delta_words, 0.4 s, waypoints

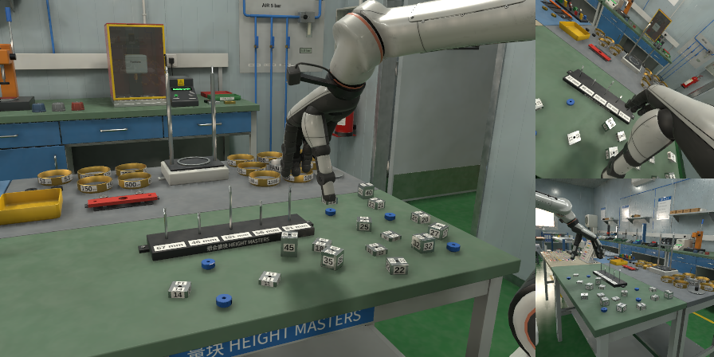R 77 246 814, 0 100 0, -38 0 93, 136, tips 21 -16 175, 30 148 177, 6 149 178, -18 150 173, -40 147 146. Base. Camera 1219, 0 29 96, 100 -1 0

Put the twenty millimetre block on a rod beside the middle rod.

R right 1 down 40t500500500
